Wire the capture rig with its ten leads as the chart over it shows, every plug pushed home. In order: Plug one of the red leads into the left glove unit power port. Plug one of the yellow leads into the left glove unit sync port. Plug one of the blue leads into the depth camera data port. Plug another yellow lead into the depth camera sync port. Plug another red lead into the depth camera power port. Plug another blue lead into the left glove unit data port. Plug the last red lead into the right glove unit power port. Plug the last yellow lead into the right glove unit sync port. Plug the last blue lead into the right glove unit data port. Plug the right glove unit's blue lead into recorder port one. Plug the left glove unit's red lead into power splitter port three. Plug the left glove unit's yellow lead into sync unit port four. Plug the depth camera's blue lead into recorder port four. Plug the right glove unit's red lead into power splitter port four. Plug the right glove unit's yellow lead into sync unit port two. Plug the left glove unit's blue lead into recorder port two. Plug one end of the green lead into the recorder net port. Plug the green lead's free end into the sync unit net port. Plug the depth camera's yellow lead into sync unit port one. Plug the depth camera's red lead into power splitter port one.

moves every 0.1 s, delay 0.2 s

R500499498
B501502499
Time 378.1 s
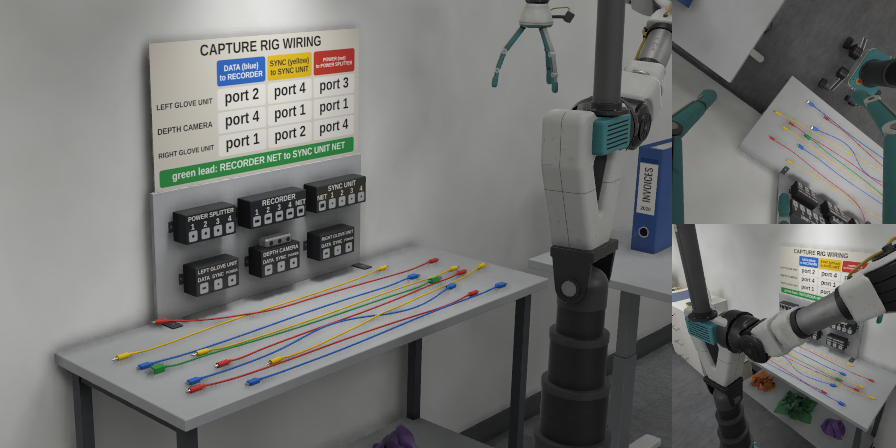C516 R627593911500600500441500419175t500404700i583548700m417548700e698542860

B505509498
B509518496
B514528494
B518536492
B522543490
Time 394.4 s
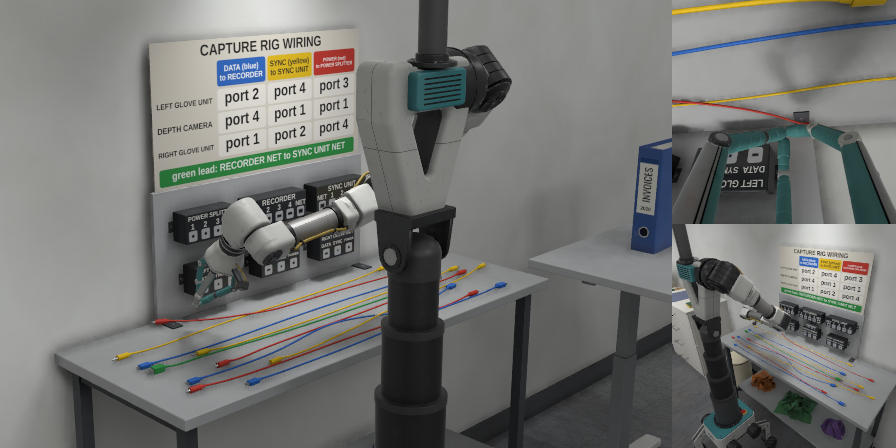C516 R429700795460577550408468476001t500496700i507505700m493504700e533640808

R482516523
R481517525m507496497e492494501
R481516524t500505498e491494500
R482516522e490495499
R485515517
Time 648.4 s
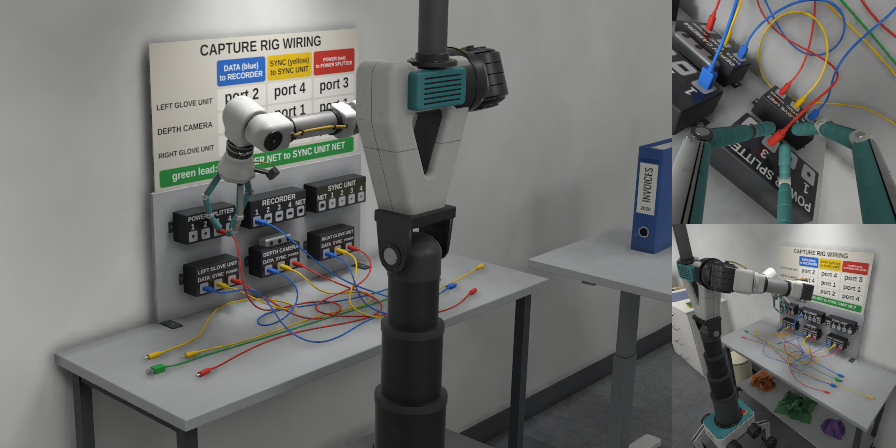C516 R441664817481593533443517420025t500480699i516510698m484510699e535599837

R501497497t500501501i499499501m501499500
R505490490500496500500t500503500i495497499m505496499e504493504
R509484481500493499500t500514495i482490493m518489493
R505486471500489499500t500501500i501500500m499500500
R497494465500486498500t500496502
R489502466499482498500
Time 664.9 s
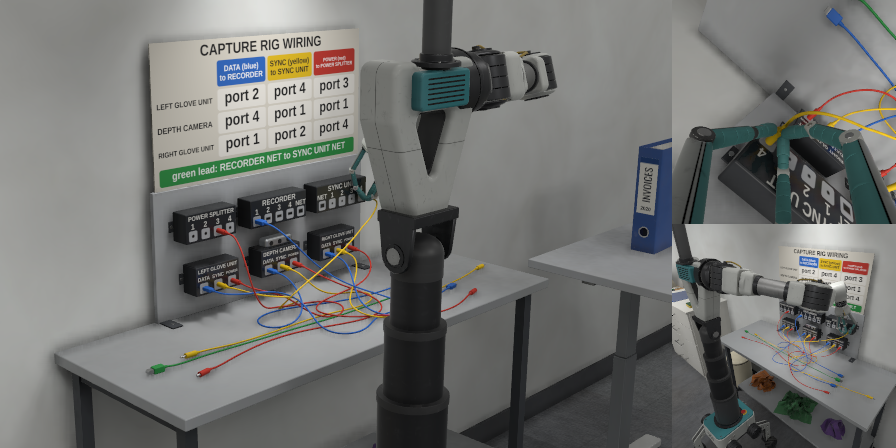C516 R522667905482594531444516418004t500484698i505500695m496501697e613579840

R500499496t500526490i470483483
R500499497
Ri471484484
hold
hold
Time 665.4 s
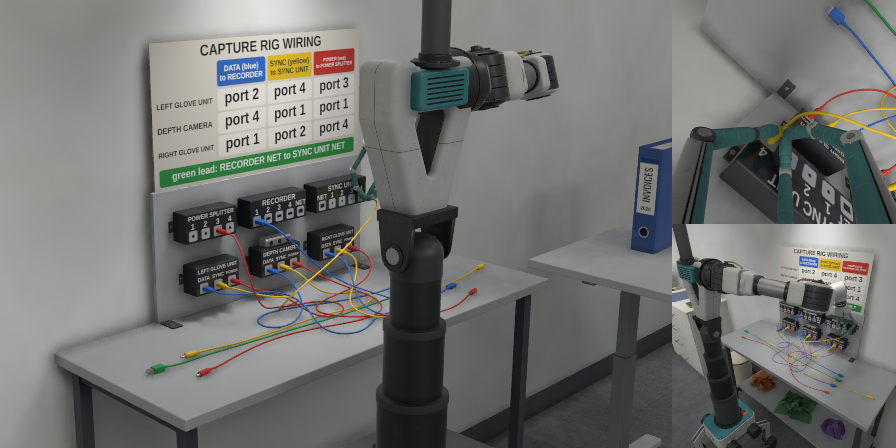C516 R522666905481593531445516418002t500487697i505502696m498503697e615579840

R500499497t500513496i485491493m515490492
R500499496t500499500i500500501m501500500
R501499496i501500500m499501500
R502499496t500499500i501501500m499501500
R503498496t500500499i502501499m499501499
R503496495t500499499i503501500m499501499
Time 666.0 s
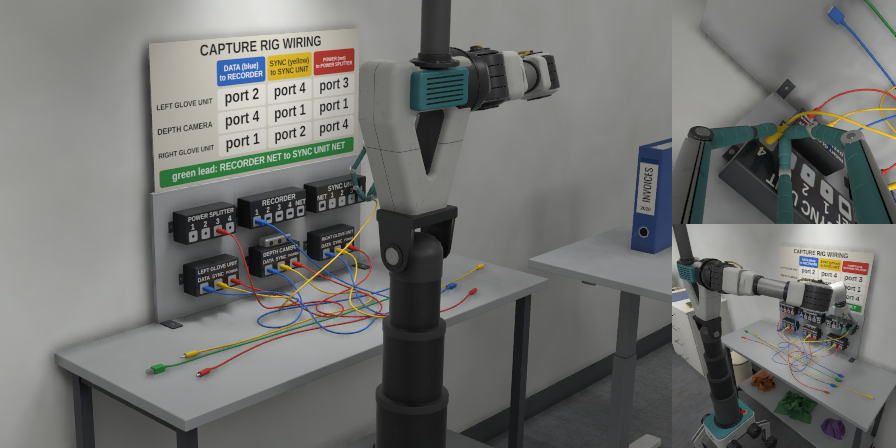C516 R522666905481593532445516418007t500483697i506503696m495504698e615578839

R504492494t500498499i503501500m498501499
R504489494t500498501i504502501m497502501
R503490495t500497502i506504502m491505502
Rt500498502i507505503m490504502
Rt500500501m492503501
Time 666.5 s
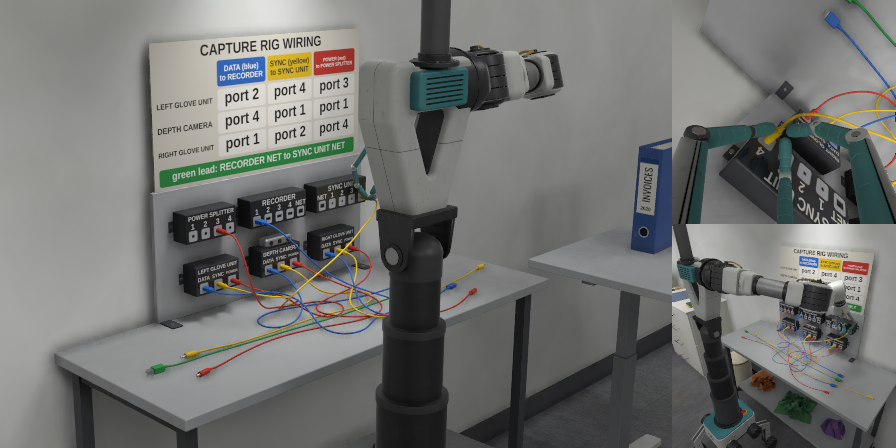C516 R524664903481593531445516418017t500481698i512506697m491507698e618578838

Rt500500501i503502502
Ri502501501
Rm499500500
hold
hold
R500498498
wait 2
R506496492500504500500
R512494485500509500500
R519492478500514500500
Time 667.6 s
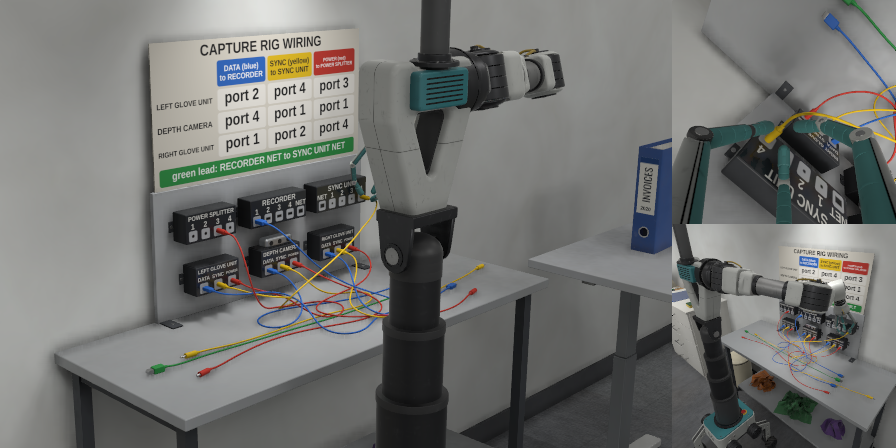C516 R524664903481593531445516418028t500480699i518510700m482510699e618577838

R523491473499517500500
R527491470499519500500
R529491468499521500500
R530492468499522500500
R530493469499522500500
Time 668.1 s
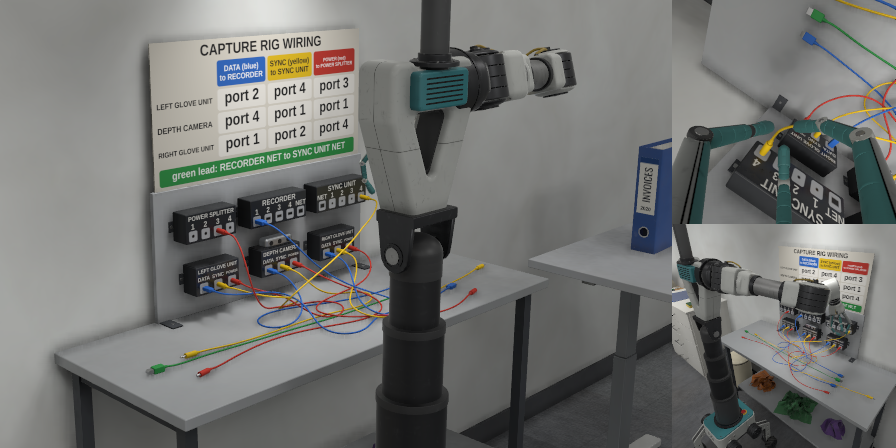C516 R533661893488593534428516432028t500480699i518510700m482510699e627575833

R529497473498522500500
R527502478498523500500
R524508484499523500500
R522513490499523499500
R519518495499522499500
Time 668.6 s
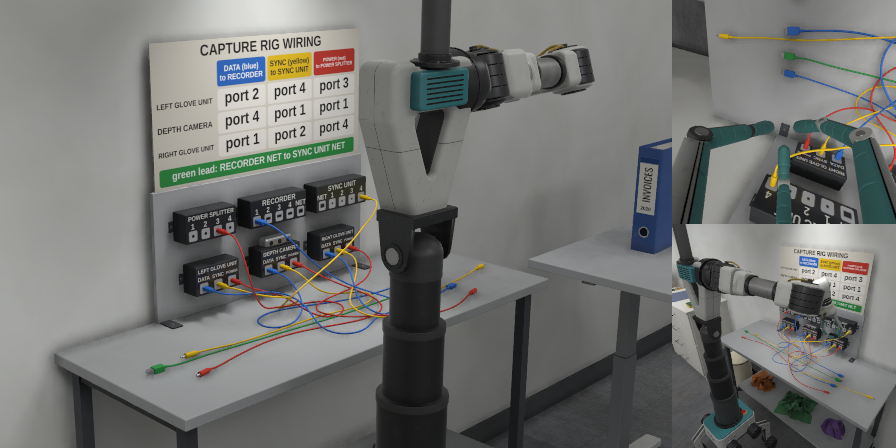C516 R547660882499594535409514460028t500480699i518510700m482510699e633574828

R517522500498522499500
R515526504499522500500
R514530508499523500500
R514533510499522500500
R513534512499522500500
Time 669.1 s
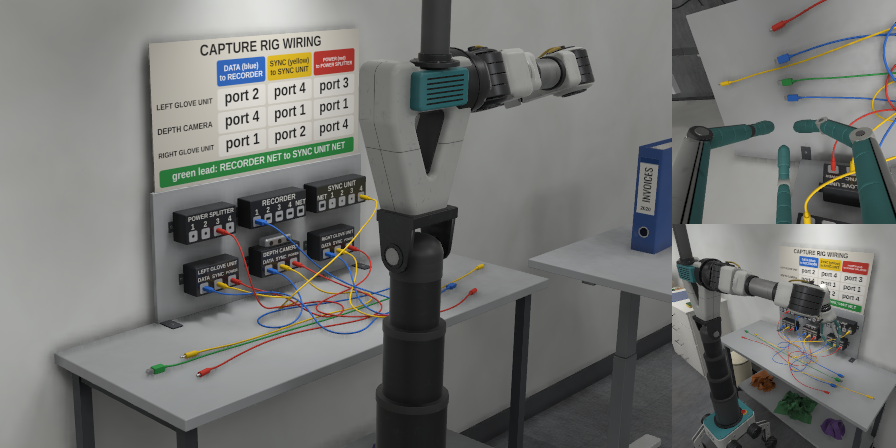C516 R555668882510594532402514489028t500480699i518510700m482510699e631575829

R511533512499522500500e484508511
R510530513500523500500e481508512
R507527513500522500500e480508512
R505526514499522500500
R502530519499522500500
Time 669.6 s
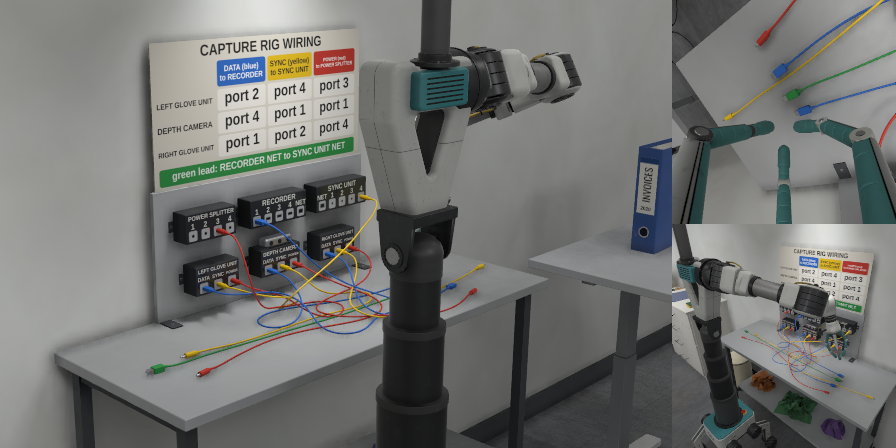C516 R562684887521595524404515525028t500480699i518510700m482510699e623580835

R499535525499521500500
R495534528500520500500
R492528528500518500500
R490520523500514500500
R491514518500511500500
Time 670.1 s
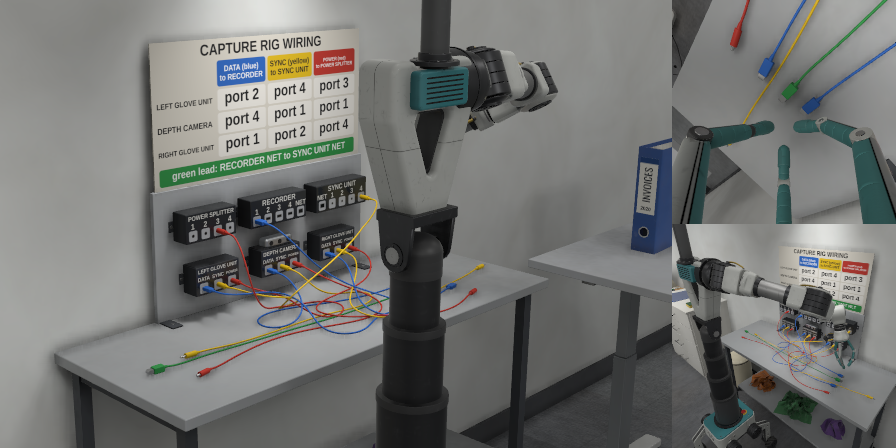C516 R562698897527595515417516554028t500480699i518510700m482510699e608587841

R494508510501507500500
hold
hold
hold
hold
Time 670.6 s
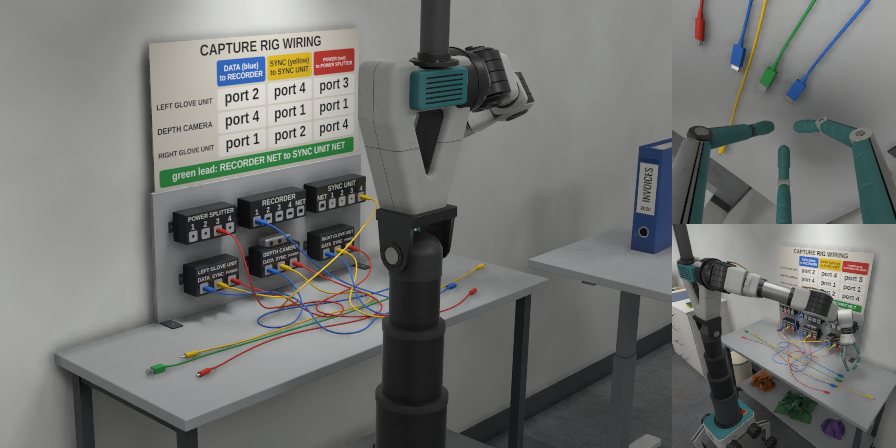C516 R559704903529595511425516564028t500480699i518510700m482510699e601591843

R505502491500497500500
R509507484500495501500
R508510484
R503512489
R494514490e492505502
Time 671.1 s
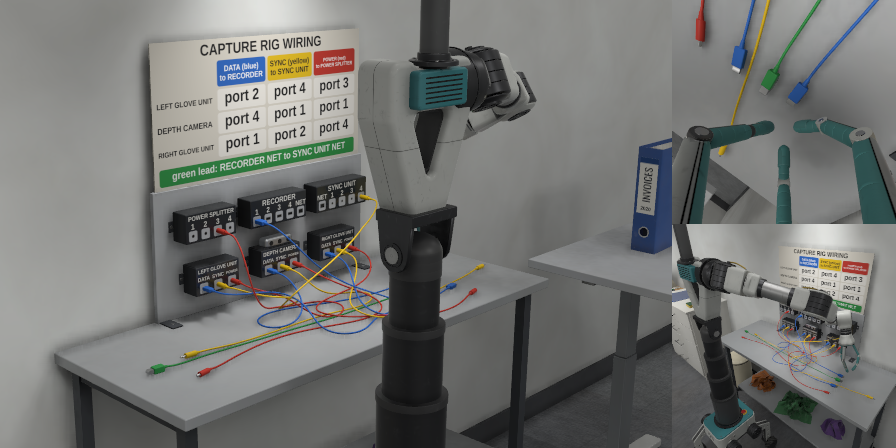C516 R561705900528595512423515562028t500480699i518510700m482510699e604590842

R488514487
R484510483
R484505482
R487504485
R491505489
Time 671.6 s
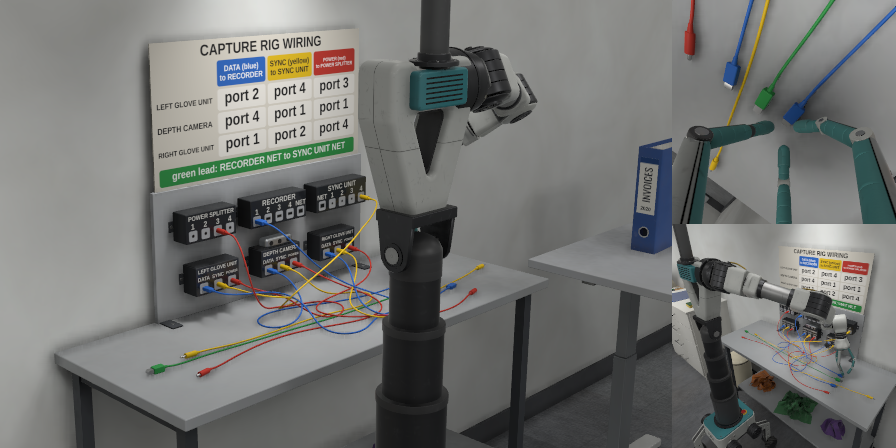C516 R557711895528595512422515561028t500480699i518510700m482510699e602592842

R497510494
R501514496
R504516498
R504515498
R504511498i503502502
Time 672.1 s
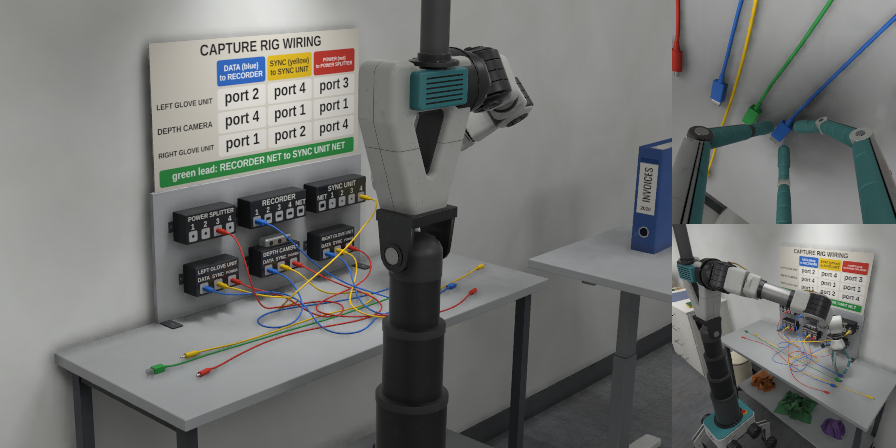C516 R555716892528595512422515561027t500480699i516509699m482510699e600595842

R505509499i506504504
Ri509506505
Ri511507506
R506507499i513508507
Ri514509507
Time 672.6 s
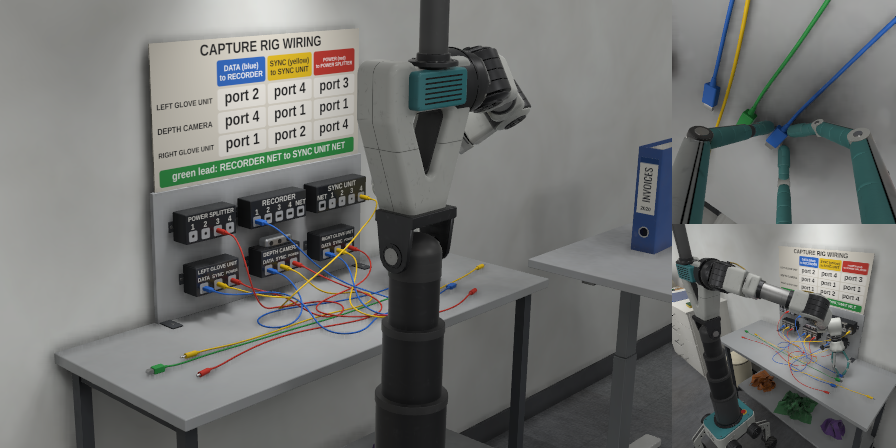C516 R554717892527595513422514561022t500480699i511505695m482510699e599596842

Rt500505500i505504505m504498500
Ri503503504
Rt500505500i503502504
Rt500499500i508505505m504498500
hold
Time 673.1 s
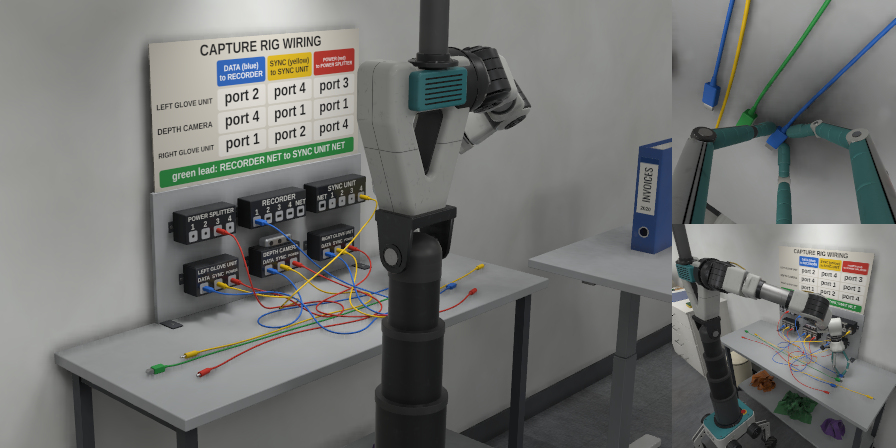C516 R555717892527595512422514561017t500483700i509505695m485509699e599596842

Rm504497500
hold
Rm504497500
hold
Rt500505499i502502503m505497499
Rt500513496i493497499m514492494
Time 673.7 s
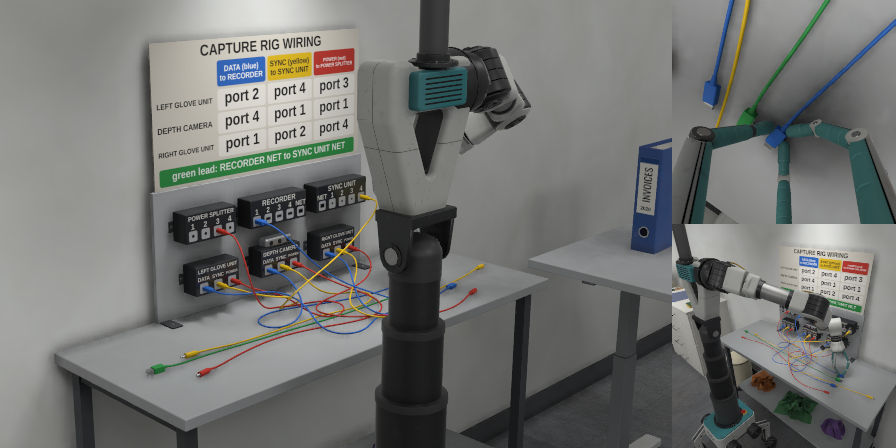C516 R555717892527595513422514561017t500480700i509504695m488507699e599596842

Rt500520493i484492495m523487490
Rt500521492i483490493m525486488
Ri486488494m523485490
R502504497m521485491
R502502497i488487494
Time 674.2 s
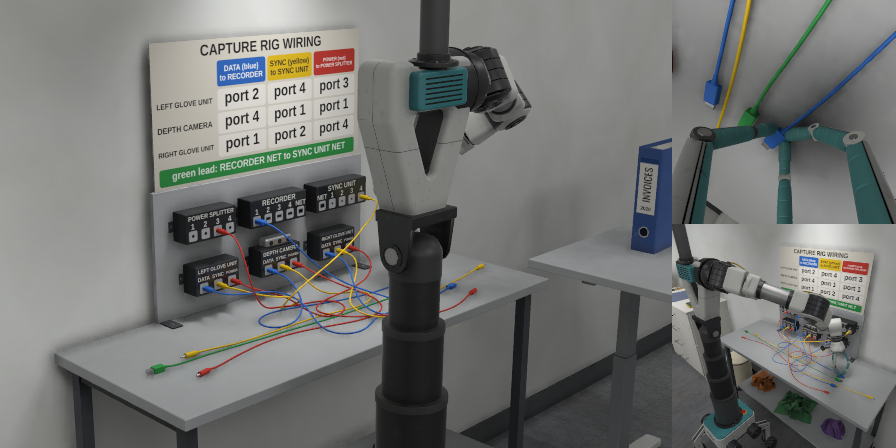C516 R555718892528595513422514561010t500484698i504505695m491507697e599596842

R502498497
R502493496
R501487496i488486493
R500481498t500516495i490488495m513486494
R499477499t500513496i494490496m508488496
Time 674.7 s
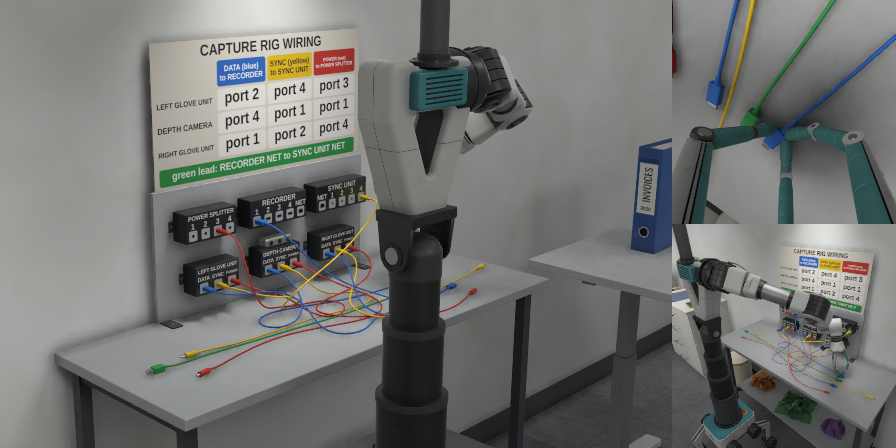C516 R556717892528595512422515561009t500484698i505505696m494507697e600595842

R500474499t500514496
R500473499m508488495
R500473498t500515495m508488495
R500478498
Rt500516495m507488496
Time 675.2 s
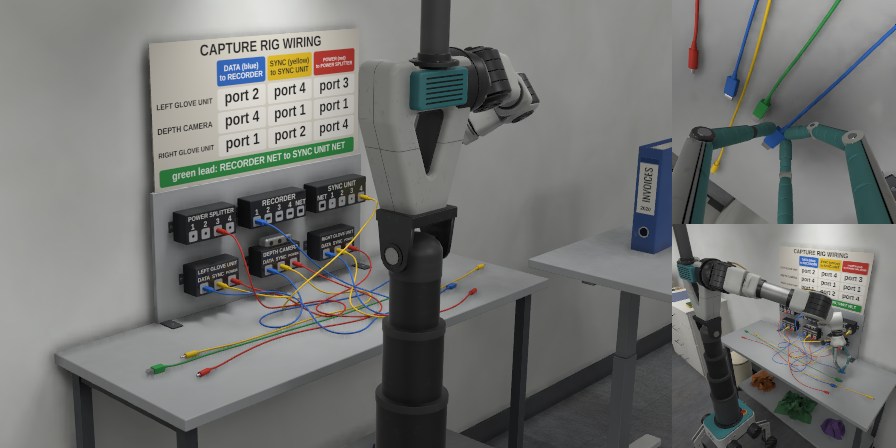C516 R556707892528595513422515561009t500482699i506504696m494506698e604591842

hold
hold
Ri491494497m514490494
hold
R501496497500499499500
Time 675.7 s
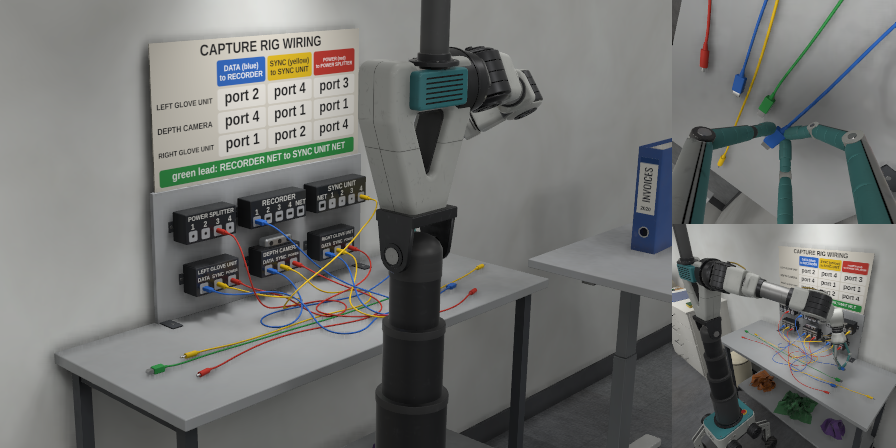C516 R556703892528595512422515561009t500483699i506504696m494506698e606589842

R505488490500495500500
R509477481499490500500
R509466470499485501500
R504459463499482501500
R495461462499481501500
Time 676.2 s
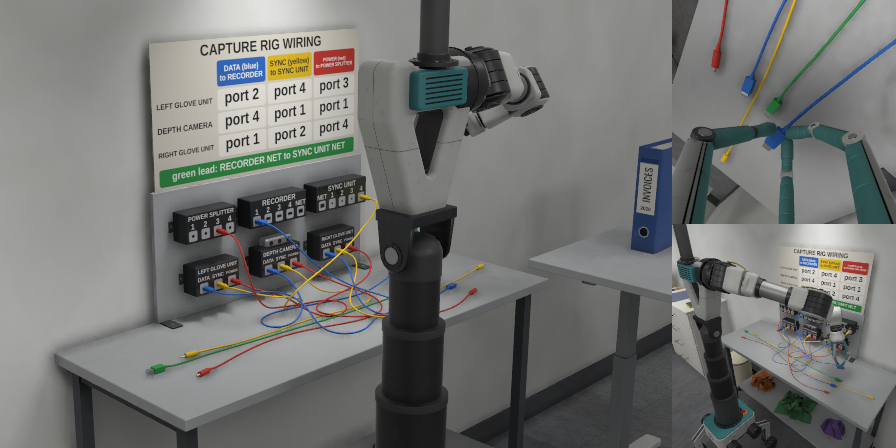C516 R558697887526595514416515553010t500483699i506505697m495508698e612586839

R488466464499480501500t500517494i488492494m515487492
R481474468498478500500t500519494i485490493m517485491
R476478470498477500500t500517494i488491494m515487492
R470479469498477501500t500514496i491493496m512488494e499496501
R465479467498477501500e494496504
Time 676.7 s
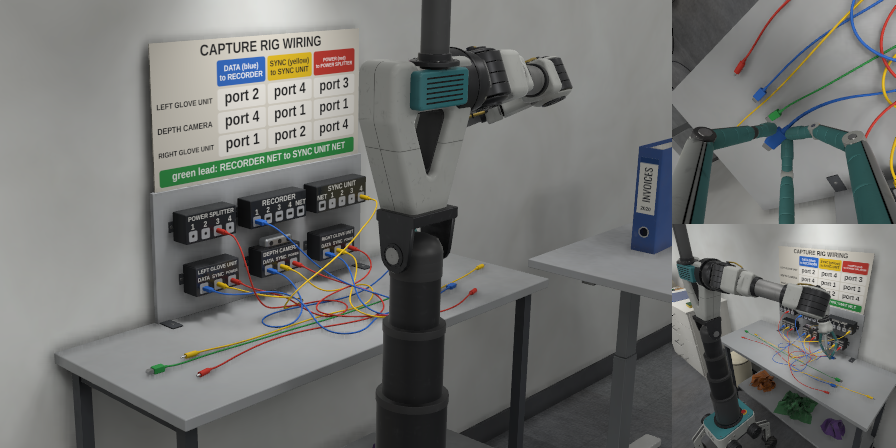C516 R552684873520596520404515524009t500484699i506505696m495508698e621581836

R461478466498476501500
R459478465498476501500
R459478464499476501500
R459478464499476501500
R459478464499476501500
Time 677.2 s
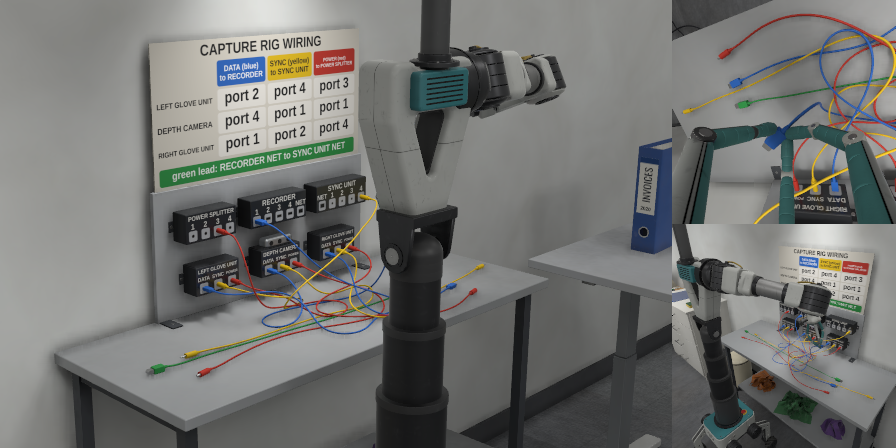C516 R536675859510597523402513488009t500484699i506505696m495508698e616580838

R459478465498476501500
R460479466498477501500
R461480469498477501500e477496510
R463483474498476501500e481497508
R465486481498476501500e482496507
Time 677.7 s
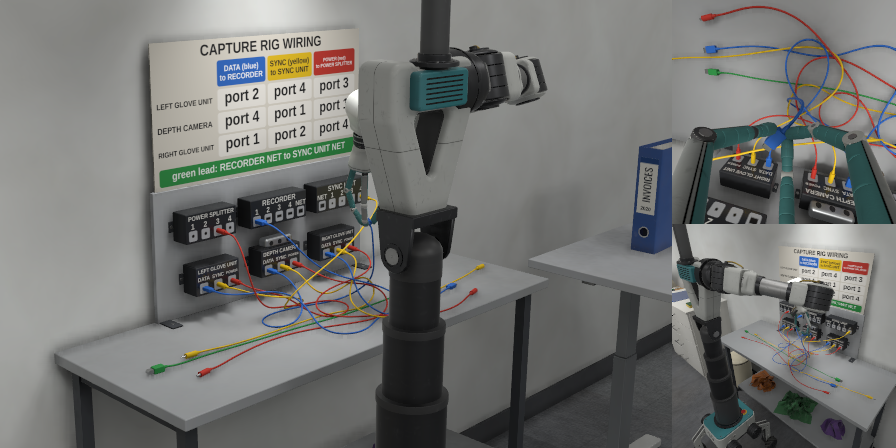C516 R518666844500597523412511454009t500484699i506505696m495508698e606581843

R460490491498477501500
R454493502499479502500
R450498516499480502500
R451503527499481502500
R458506532499483501500
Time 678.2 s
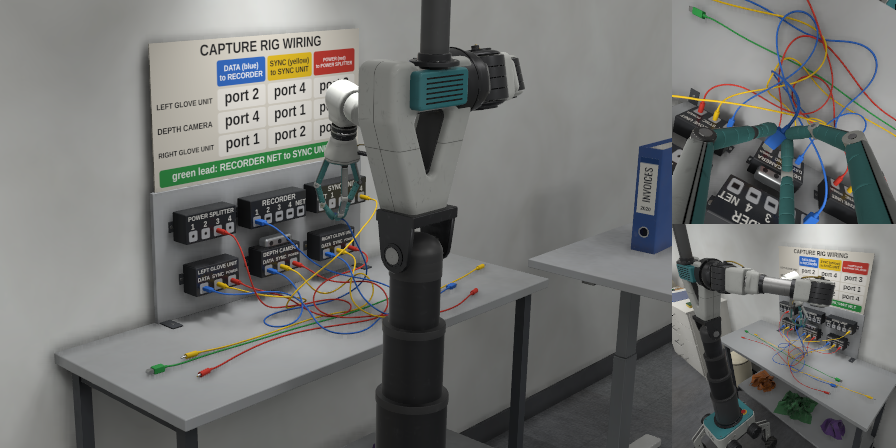C516 R499663842491598520432509427009t500484699i506505696m495508698e593581847

R465507531499485501500
R473506525500488501500t500517494i488491495m514486492
R480504518500491501500t500515495i491493496m512488494e488498502
R489502510
hold
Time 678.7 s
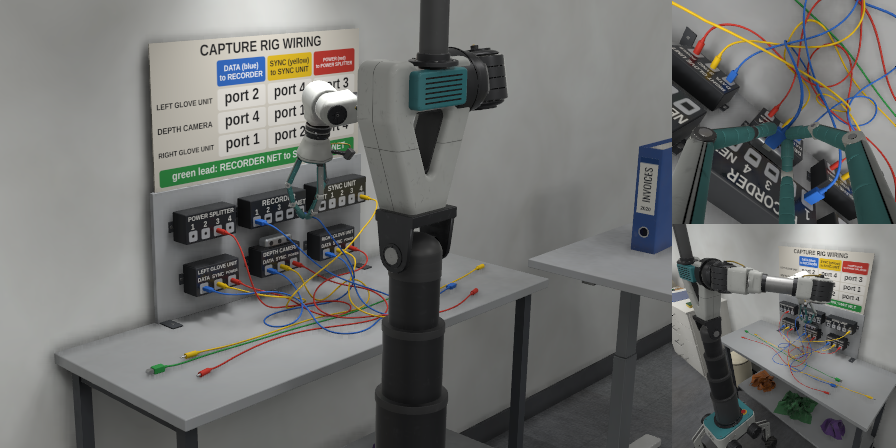C516 R484666854487598516449507414009t500484699i506505696m495508698e583582848

hold
R500498499501500501500
hold
hold
hold
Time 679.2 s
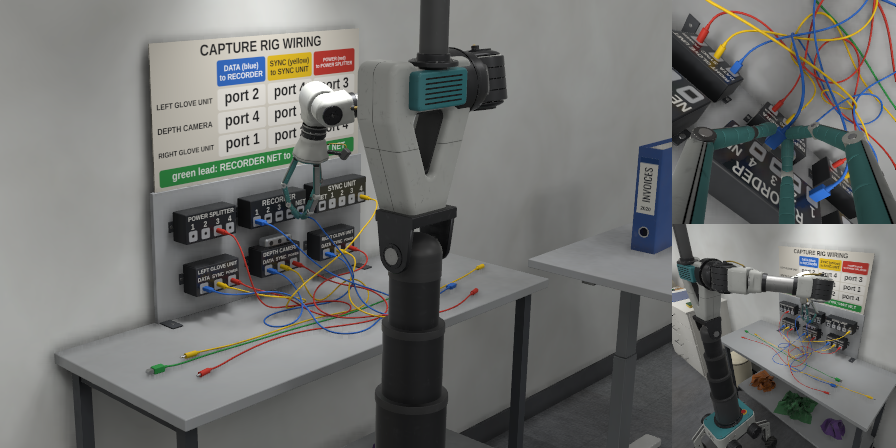C516 R482666855486598516450507413009t500484699i506505696m495508698e583581848

R499499500499502499500
R497499502497503498500
R496499504496504497500
R495499504495504497500
R496499503
R496498502
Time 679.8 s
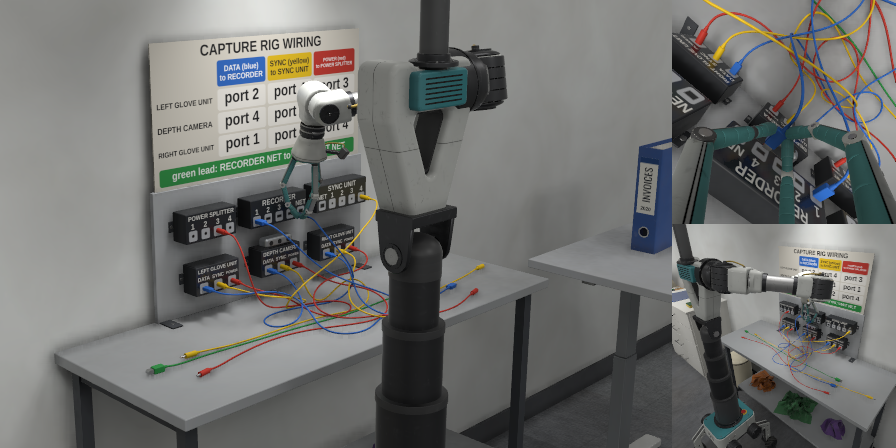C516 R481666856489599513447505415009t500484699i506505696m495508698e580581849

R496498502
R496498502
R496498503
R496498502
R497498502i490493496m511487494
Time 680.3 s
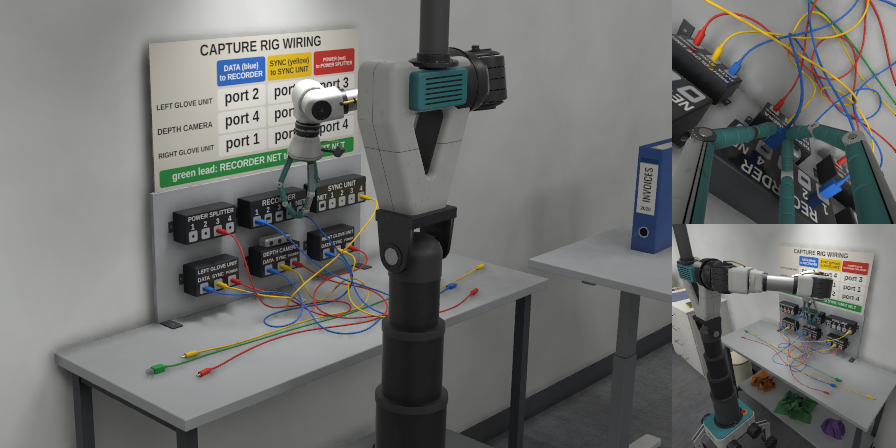C516 R480666858490599511446504416010t500484699i506505697m495508698e578581849

Rt500517494i486492494m512485492
Rt500519493i483490492m515484491
Rt500521493i481489491m517482490
hold
hold
R496498501m516482490
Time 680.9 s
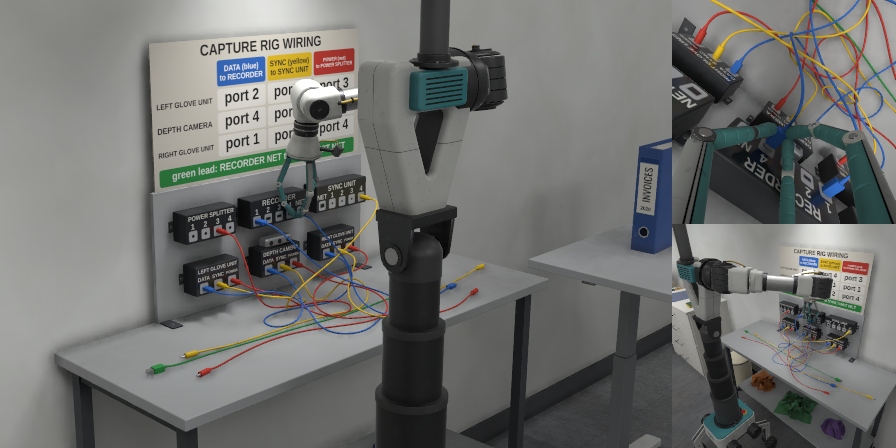C516 R479666858490599511446504416009t500484699i507505696m497508698e577581849

R495498503
R493498504
R493498505
R491498506
R490498507i481490491m512481491
R489498508i481489492m514483491
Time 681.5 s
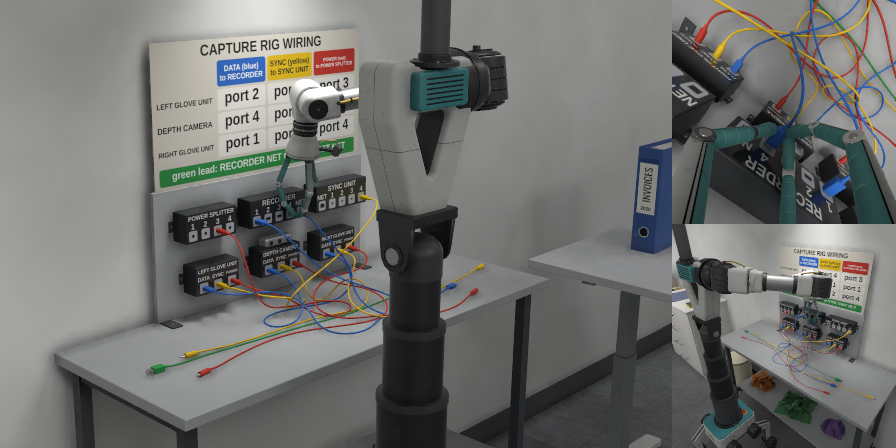C516 R479666859490599511446504416010t500484699i508505697m499508697e576581849

R489498508
R489498508
R492498505
R495499501t500522492i478489491m507482493
R499500497
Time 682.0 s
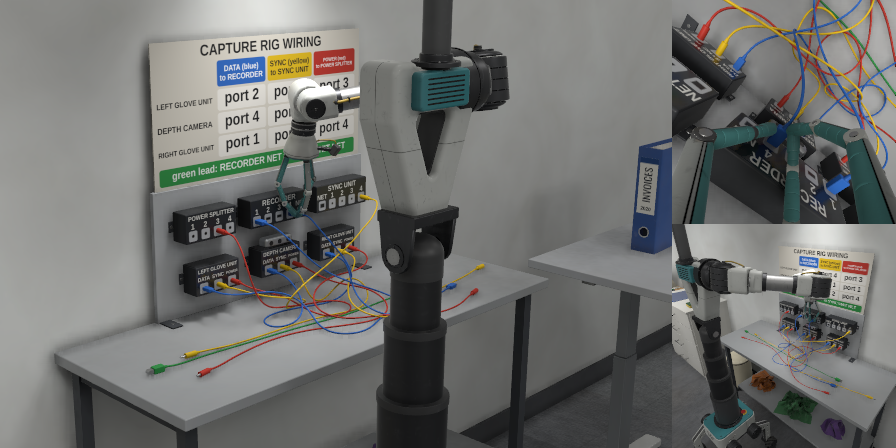C516 R478666860490599511446504416013t500484699i510504697m508509695e575581849

R499500497
R499500497
hold
hold
R496498500
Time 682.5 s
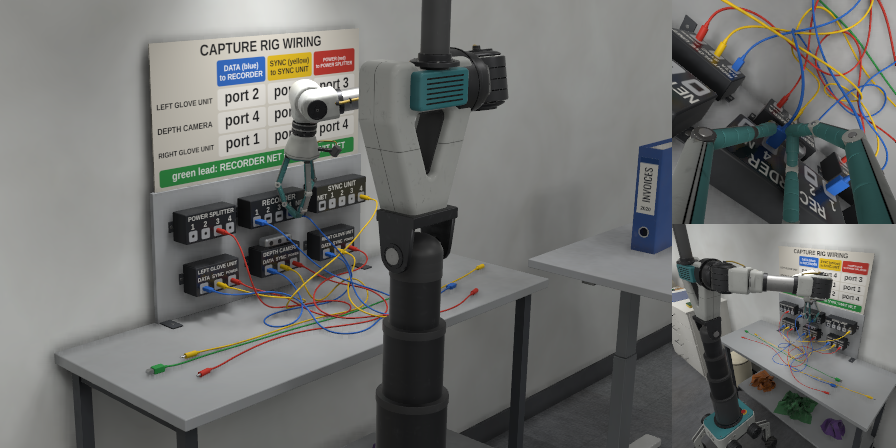C516 R478666860490599511446504416011t500484699i508503697m506509695e576582849

R494498501m510482492
R493498502
R491497503
R490497504
R489497505
